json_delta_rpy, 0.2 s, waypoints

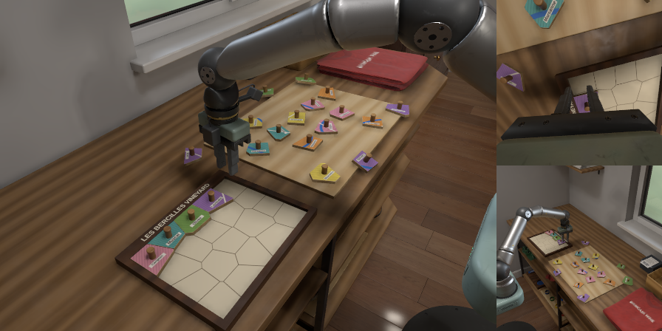R 629 242 70, 0 1 -100, -99 13 0, 29. Camera 175 723 555, 51 -62 -60, -79 -61 -4

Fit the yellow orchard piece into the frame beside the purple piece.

{"arm": {"position": {"x": 5.0, "y": -57.3, "z": 0.1}, "rotation": {"roll": -0.1, "pitch": 0.1, "yaw": 0.0}}}
